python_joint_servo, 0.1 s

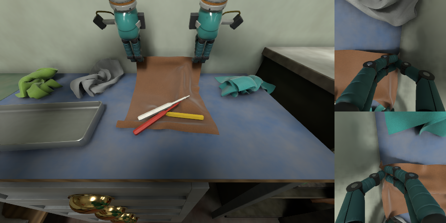R joints 84 38 -75 76 68 -72 -121, 607 -103 902, 35 -1 -94, -94 -1 -35, 0, tips 0 -19 144, 12 -5 144, -12 -5 144. L joints 84 37 -75 76 67 -72 -120, 608 101 903, 36 0 -93, 93 0 36, 0, tips 0 18 142, 12 8 142, -12 7 143. Torso joints 487. Base. Head 0 43. Camera 191 0 1049, 73 0 -68, 0 -100 0
right.servo_j([1.467, 0.656, -1.312, 1.328, 1.186, -1.260, -2.114])
right.gripper.move(0.000)
right.move_thumb(0.000, -0.019, 0.144)
right.move_index(0.012, -0.005, 0.144)
right.move_middle(-0.012, -0.005, 0.144)
left.servo_j([1.466, 0.654, -1.311, 1.329, 1.176, -1.255, -2.101])
left.gripper.move(0.000)
left.move_thumb(0.000, 0.018, 0.142)
left.move_index(0.012, 0.008, 0.142)
left.move_middle(-0.012, 0.007, 0.143)
torso.move(0.487)
base.move(0.000, 0.000, 0.000)
head.move(0.003, 0.749)

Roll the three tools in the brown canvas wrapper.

right.servo_j([1.441, 0.641, -1.322, 1.300, 1.145, -1.208, -2.111])
right.move_thumb(0.000, -0.004, 0.138)
right.move_index(0.012, -0.016, 0.137)
right.move_middle(-0.012, -0.016, 0.138)
left.servo_j([1.455, 0.645, -1.347, 1.312, 1.141, -1.187, -2.080])
left.move_thumb(0.000, 0.007, 0.138)
left.move_index(0.012, 0.015, 0.138)
left.move_middle(-0.012, 0.015, 0.138)
